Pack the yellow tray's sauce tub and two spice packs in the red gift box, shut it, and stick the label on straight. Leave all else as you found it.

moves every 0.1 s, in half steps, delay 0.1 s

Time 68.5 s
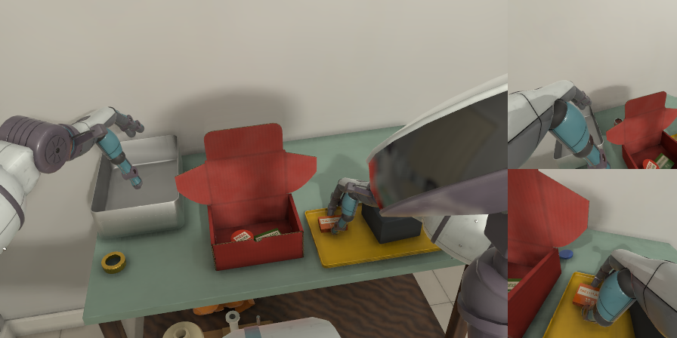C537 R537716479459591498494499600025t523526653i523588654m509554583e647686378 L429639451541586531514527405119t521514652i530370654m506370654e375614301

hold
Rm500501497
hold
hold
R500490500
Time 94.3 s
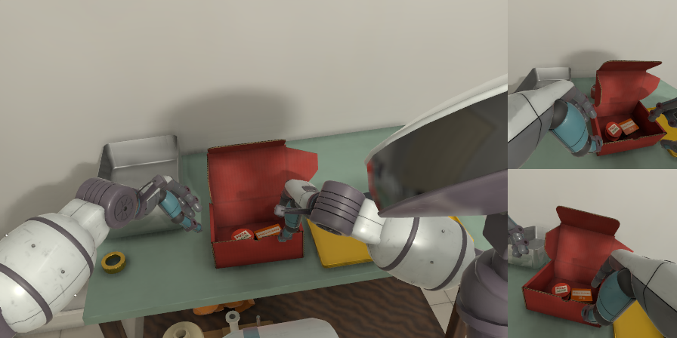C537 R505689451463591519503480598028t522525654i522591655m508554594e625691384 L455683446555583510519499402040t522473653i530413655m506412655e381640311

R603458530497530522500e562500472 L599530501503500535500t500492499i500506499m500503499
R598464535497530522500e554502473 L589536510504500533500t502479495i499515496m500507498
R590468550497530520500e541500479 L567536509503500525500t500500501i500499500m499500500
R578472567497530520500e524500487 L544528506502500516500
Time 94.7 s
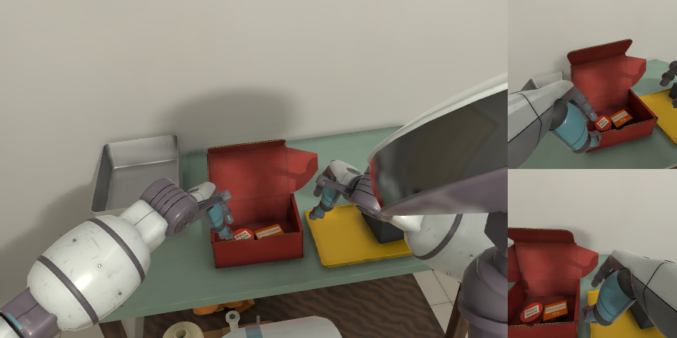C537 R525680458454585526526485595028t522525654i522591655m508554593e638691378 L473689445534593513518507402018t522459651i529424653m506418653e386647320

R568478582499530520500e509500495 L520516503501500508500t499511502m500496501
R556488590499530520500e496502501
R545496599499530520500e479504507
R532504605499530522500e464506513 Lt500501500
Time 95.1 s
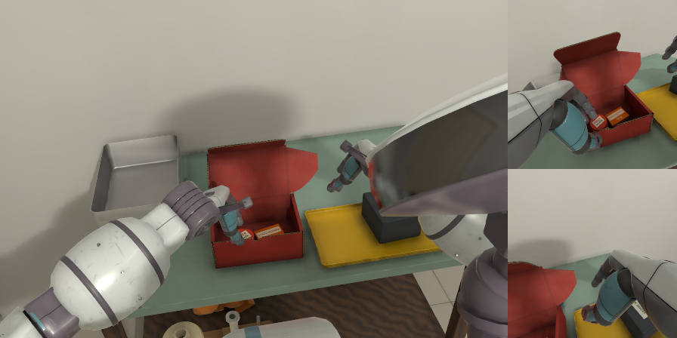C537 R539676476448578535547492588028t522525654i522591655m508554593e641691377 L477692445529595513518508402034t522469653i530415655m506415654e389652325

R516514607499530522500e447508517
R506520606499530520500e437506522
R499522601500528518500e434502523
R496522590500526516500e437500522
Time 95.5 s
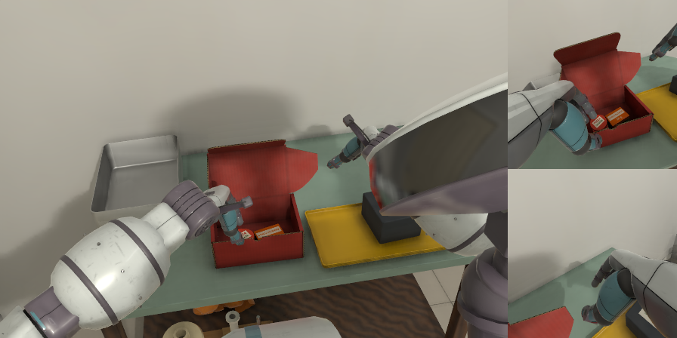C537 R542678498445571544564502577028t522525654i522591655m508554593e632691380 L477692446529595513518508402034t521469653i530415655m506414654e389652325

R497516570500520512500e449500517
R498510546501514508500e464500511
R497508522501508504500e481502506
R497502508
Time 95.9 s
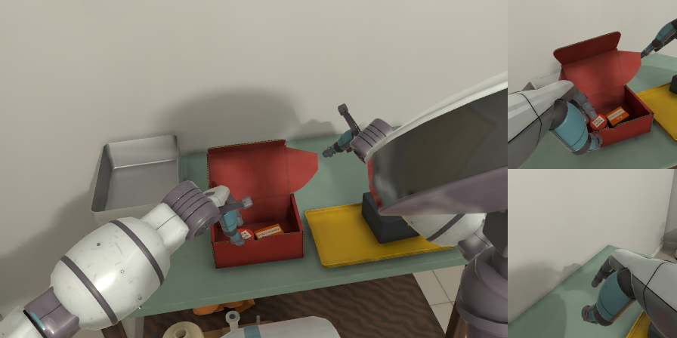C537 R542681511444566550572509569028t522525654i522591655m508554593e621691384 L477692446529595513517508402035t521470653i530415655m506414654e389652325

L500500500
hold
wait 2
R500500500 L500500498
hold
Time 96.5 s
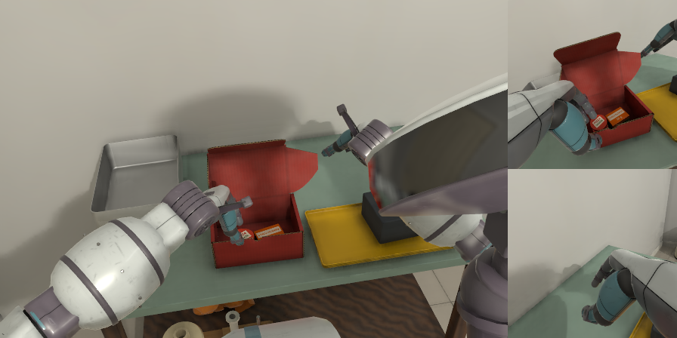C537 R542681511445566551573508568028t522525654i522591655m508554593e620691385 L477692446529595513517508402035t521470653i530415655m506414654e389652325

hold
hold
L499514506500504502500t500499500i500502500
L499530510500508502500t500492499i500506499m500502500
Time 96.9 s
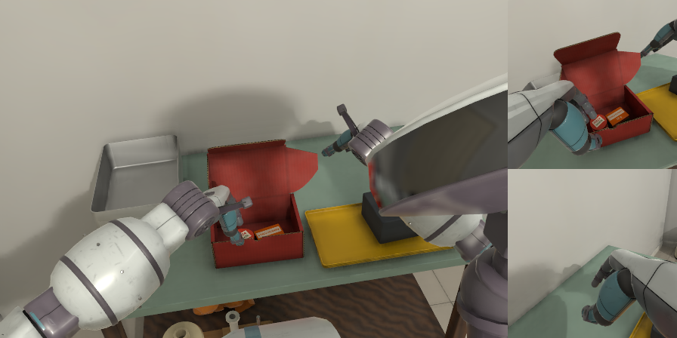C537 R542681511445566551573508568028t522525654i522591655m508554593e621691385 L477692445529595513517508402035t521470653i530415655m506414654e389652325

L499542510500508500500t500497500i500504500m500503500
L497544508t500497500i500503500m500505500
L499540504t501491498i500507498m500504499
L500534500t500501500i500501500m500501500
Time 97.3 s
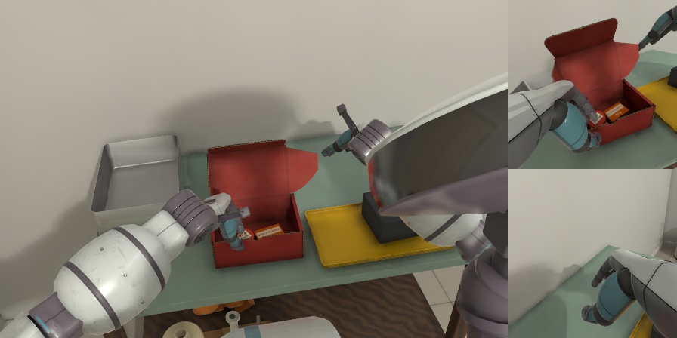C537 R542681512445566551573508568028t522525654i522591655m508554593e621691385 L476700447529595512513508401026t521465653i530420655m506418654e390654325

L500518500t500499500i500502500m500501500e500500498
L500508500t501489497i500507498m500505499
Lt500502501i500498500m500501500
Lt500498500i500502500m500501500
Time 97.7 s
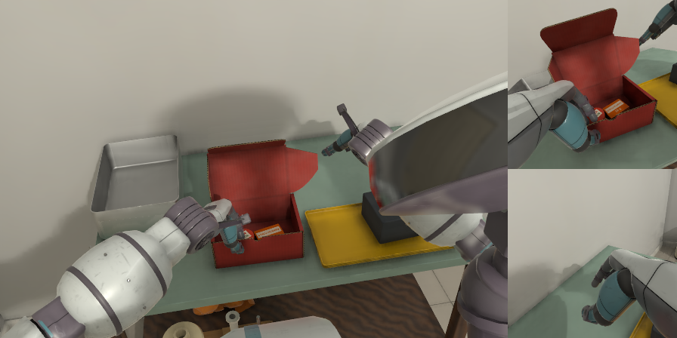C537 R542681512445566551573508568028t522525654i522591655m508554593e621691385 L476703447529595512513508401013t522457651i530426653m506422654e390655324

Lt500491498i500507499m500504499
Lt499501501i500500501m500502501
Lt499500502i500501501m500503501
Lt499508502i500500502m500503501
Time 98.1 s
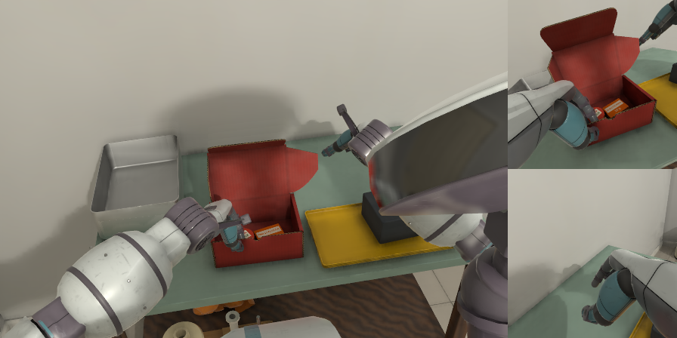C537 R542681511445566551573508568028t522525654i522591655m508554593e621691384 L476704447529595512513508401010t522456652i530427654m506424654e391655324

Lm500505500
Li500505500m500505500
Li500506500m500505500
Li500506500m500505500
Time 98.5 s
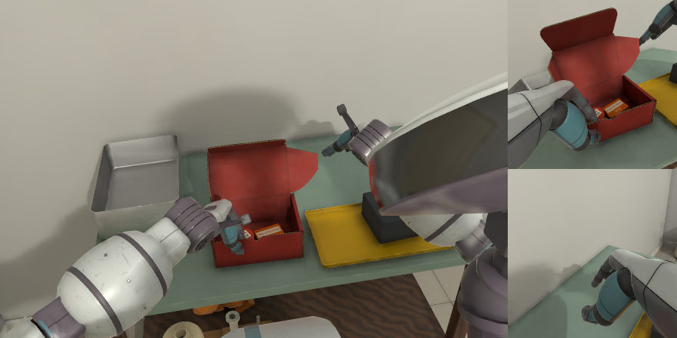C537 R542681511445566551573508568028t522525654i522591655m508554593e621691384 L476703447529595512513508401012t521462653i530430655m506429655e391655324

Lm500505500
Lt501491498i499507497m500502498
Lt503477493i499515493m500506496
Lt505465486i499522488m500509494
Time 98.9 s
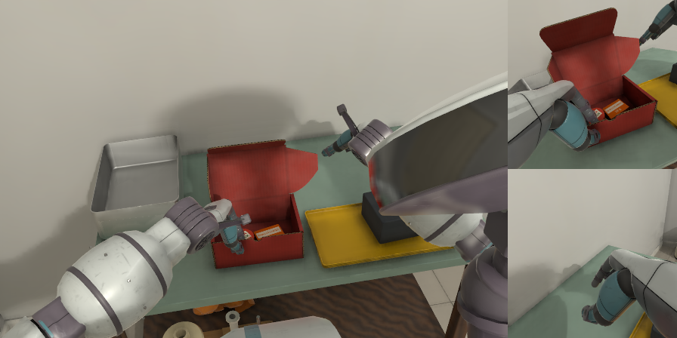C537 R542681511445566551573508568028t522525654i522591655m508554593e621691384 L476703447529595512513508401006t521461653i530435655m506434654e391655324

Lt504467485i499522488m501509495
Lt504468486i499523489m501509496
Li499523488
Li499524488
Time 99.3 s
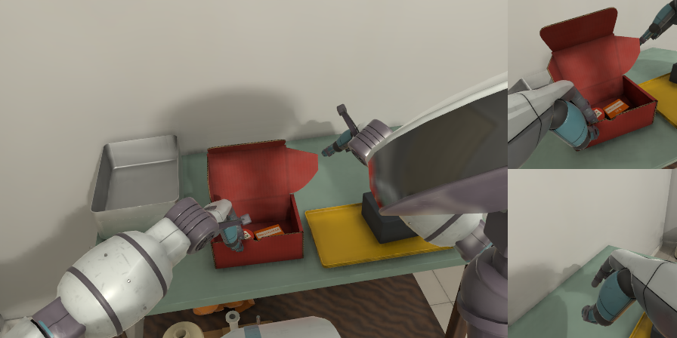C537 R542681511445566551573508568028t522525654i522591655m508554593e621691384 L476704447529595512513508401000t522454651i530437654m507436652e391655324

hold
R498502498
R489512490496504499500
R478522481492506499500
R472522468492506499500
R471514458494506499500
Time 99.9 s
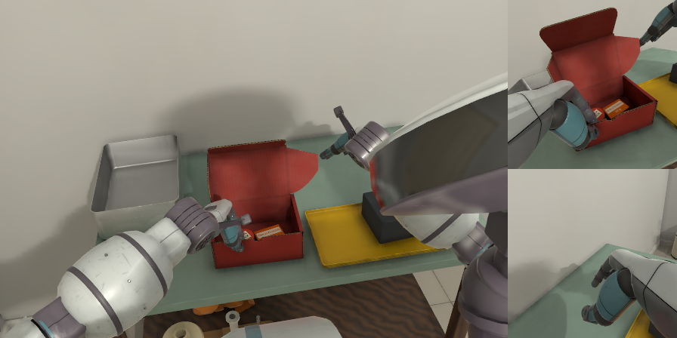C537 R541682510446567551574509567028t522525654i522591655m508554593e618692384 L477704447529595512513508401000t521454651i529437654m506436653e391655324

R476504452 L500508498
R480494451e498512488 L500514498
R482492451e502510488 L500516498
R478494453t500498500e500512488
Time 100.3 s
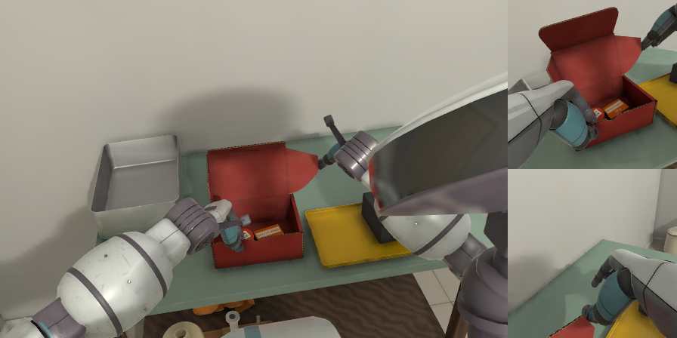C537 R535684500447568551576511564026t522526653i522591655m508554593e616695381 L476704447529595512513509401000t521454651i529437654m506436652e391655324

R472494454498496500500t500496500 L500516500
R467492457498492502500t500495500i500501500
R460490464500484502500t500491500i499504500
R455492474499474504500t500488500i499507500
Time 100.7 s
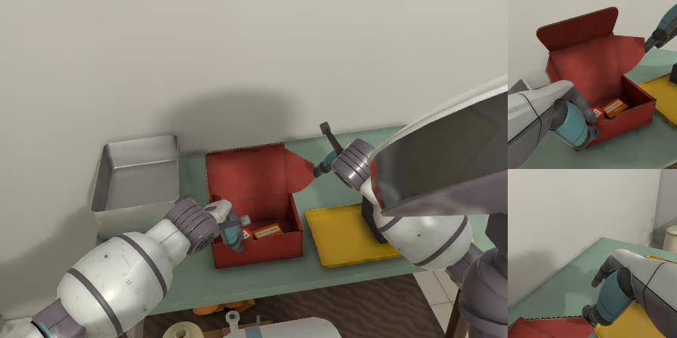C537 R531683491446568549574512566027t521525653i522592655m508554593e616698378 L476704447529595513513509401000t522454651i529437654m506437652e391655324

R459494488499466506500t500488500e520494503
R470498500499462508500t501490499e531488506
R477498509499462510500e537484509
R478500511499460510500
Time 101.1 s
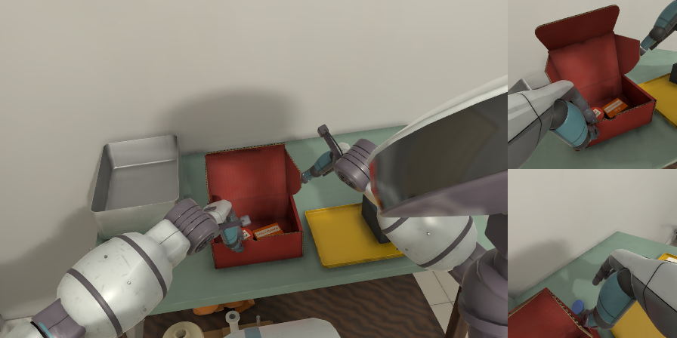C537 R522681486435567536558514580040t521516653i521598655m508554593e619697378 L476704447529595513513509401000t522454651i529437654m506437652e391656324

R478498511499460510500t501497500
R478500511499460510500t501498501
R476498511499458510500t501499501
R478500511499458508500
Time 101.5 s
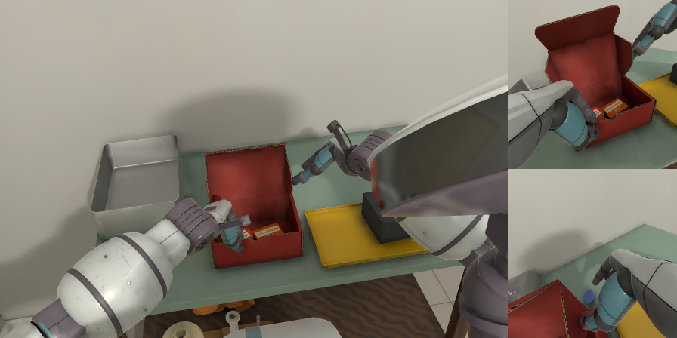C537 R518681487425563518537517591043t521514652i521598655m508554593e625693381 L476704447529595513513509401000t522454651i529437654m506437652e391655324

R478498511499460510500t501500501
R479500509499460510500t501501501
R477498509499460510500
R479498509499462508500t501501500
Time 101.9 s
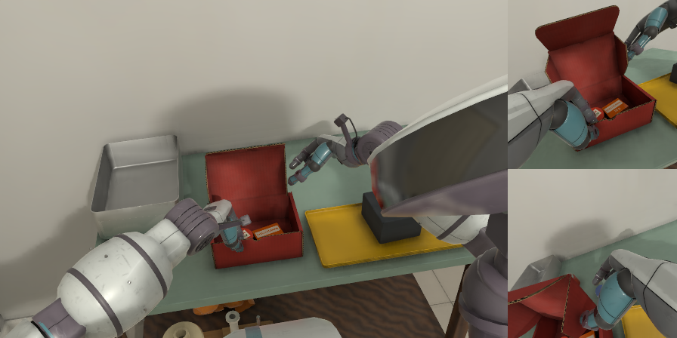C537 R513681488419559495508519598042t521514653i521598655m508554593e627688386 L476704447529595513513509401000t522454651i529437654m506437652e391656324

R479498509499466508500t502501500
R481500508499472508500t501500500i500498500e485478524
R477496505t501504500i501495500
R474496501500502500500
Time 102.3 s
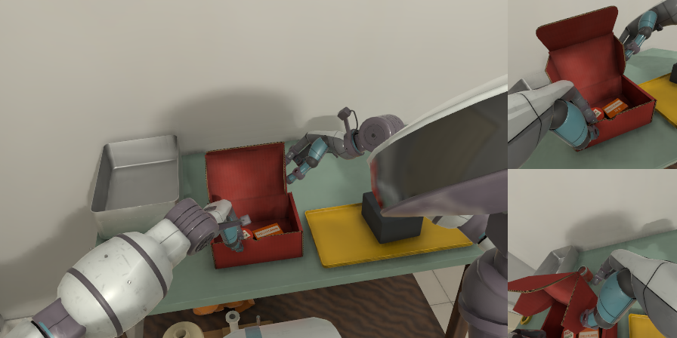C537 R508680488421554472479519596040t521516654i521598655m508554593e624683391 L476704447529595513513509401000t522454651i529437654m506437652e391656324

R472496498500512498500t501505500i501495500
R476498499501516496500t501504500i500495500
R484502502501516496500t501500500i500495500
R486502502501514496500t501498500i500495500
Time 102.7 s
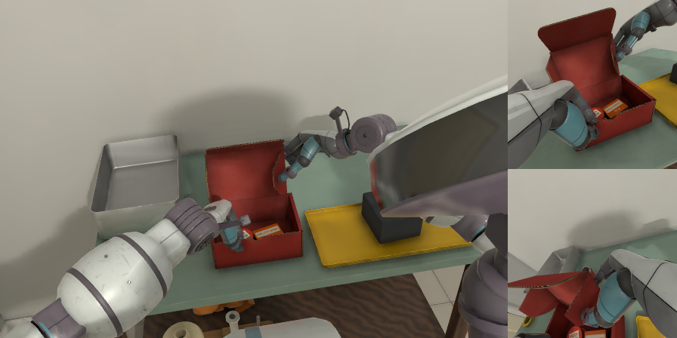C537 R503679488420555475483519597033t520520654i522592655m508554593e622683392 L476704447529595513513509401000t522454651i529437654m506437652e391656324

R489504505500510498500i500495500
R491502505i500495500
R495502507i500495500
R497502508i501495500
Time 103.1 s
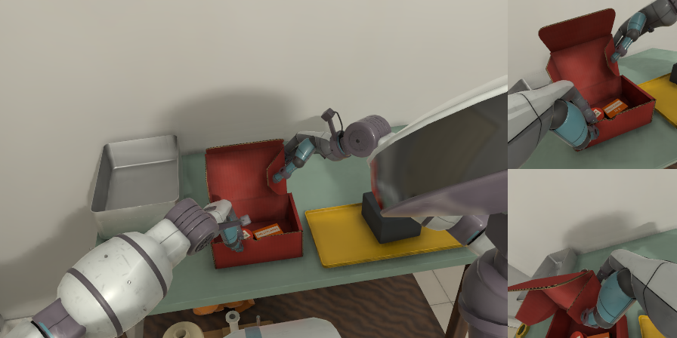C537 R501679489419556481490519598032t520518653i522586655m508554593e620684392 L476704447529595513513509401000t522454651i529437654m506437652e391656324

R499504510i501495500
R499504508i501495500
R499504508i500495500
R499502508i500495500
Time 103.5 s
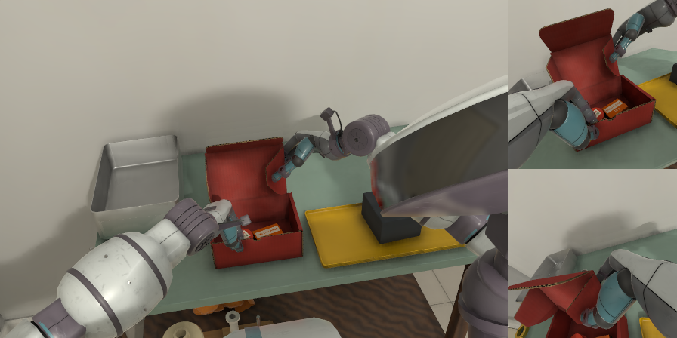C537 R501680490419556481490519598030t521518654i523580655m508554593e620683392 L476704447529595513513509401000t522454651i529437654m506437652e391656324

R499502508i500495500
R497502508i500495500
R497504506i501495500
Rt501510499i501495498
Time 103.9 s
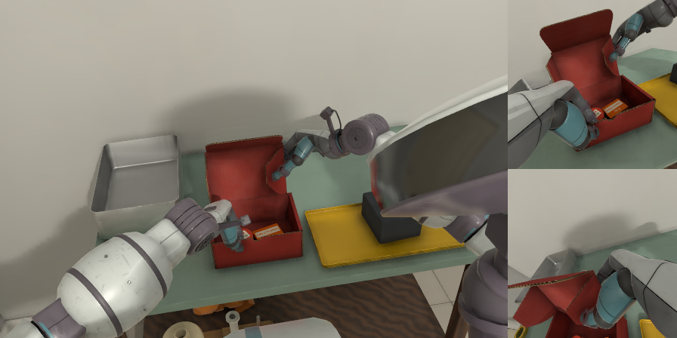C537 R501680491419556481490519598028t521517654i524575655m508554593e619683393 L476704447529595513513509401000t522454651i529437654m506437652e391656324

Rt501512499m500500498
Rt501513499i501494498m500500497
Ri501493498m500500496
Rt500507499i501491498m500500497
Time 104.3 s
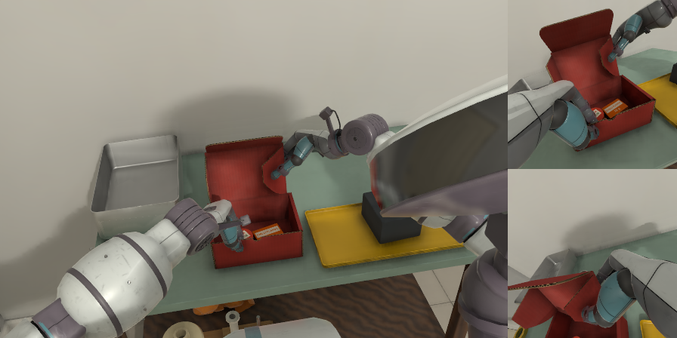C537 R501680492419556481490519598018t521525653i524572654m508554591e619683393 L476704447529595513513509401000t522454651i529437654m506437652e391656324

Rt500507499i501491498m500500496
Rt500508499i501491498m500500496
Rt501510499i501491498m500500496
Rt501510498i501491497m500500497
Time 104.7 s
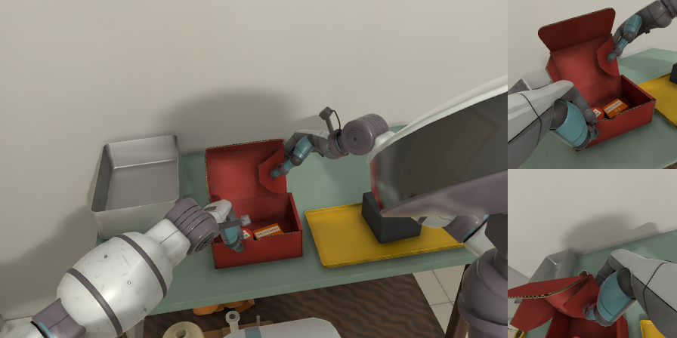C537 R501680492419556481490519598010t521530653i525566653m508554586e619683393 L476704447529595513513509401000t522454651i529437654m506437652e391656324

R499502504t501511498i502490497m500501497
Rt501511498i502489497m500501497
Ri502490497 Lt503469486
Rt501510498i502489497m500500498
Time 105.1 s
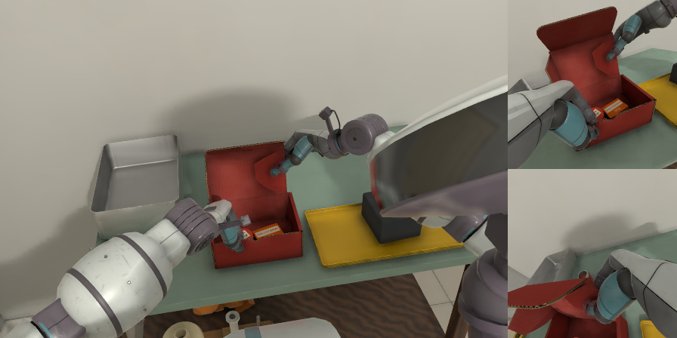C537 R501680492419556481490519598001t522537652i526560653m508555582e618683393 L476704447529595513513509401000t522454651i529437654m506437652e391656324

Rt501513497i502487495m500500498
Rt501514496i502486494
Rt501518496i502485493m500500498
Rt500509498i500493497m500500499
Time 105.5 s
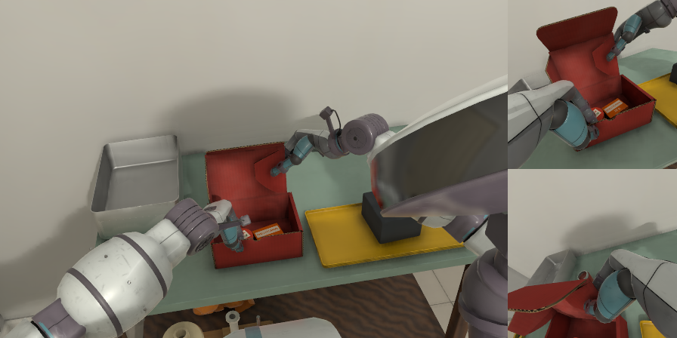C537 R501680492419556481490519598000t523536652i529558653m509555580e619683393 L476704447529595513513509401000t521454651i529437654m506437652e391655324

Rt499500500i499500500m500500501
Rt501499500i501500501
Rt501499500i501500500
Rt501499500i501500500
